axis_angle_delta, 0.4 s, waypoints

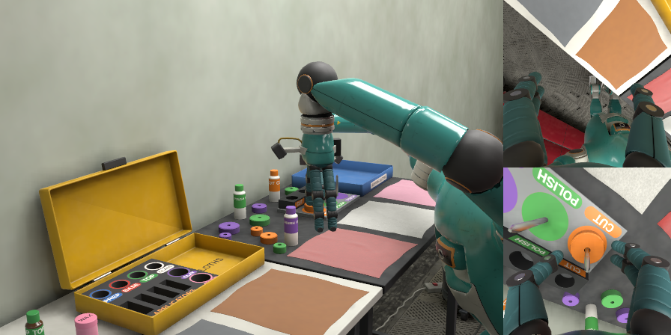R 373 -489 57, 1 0 -100, 1 100 0, 71, tips 0 -44 145, 12 43 146, -12 43 146. L 502 208 247, 0 0 -100, 0 -100 0, 126, tips 0 75 145, 12 -74 147, -12 -74 147. Base. Camera 708 1255 597, -8 -97 -24, -100 9 -3

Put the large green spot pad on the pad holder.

right position: 3.6 1.2 5.4; rotation: -0.22 0.97 0.13 0.1; gripper: 7.5; thumb: 0.0 -0.2 0.0; index: 0.0 0.2 0.0; middle: 0.0 0.2 0.0
left position: 0.0 0.0 0.0
base: 0.0 0.0 0.0
